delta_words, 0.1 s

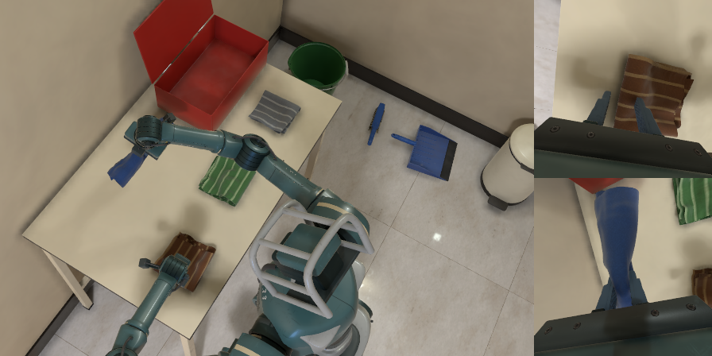R -256 1506 884, -20 94 28, 83 32 -45, 20. L -161 1717 566, -9 97 21, 49 -14 86, 43. Base. Camera 1758, 6 88 47, 100 -7 0

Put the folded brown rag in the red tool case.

R up 1 tipaway 0 close 9 L down 6
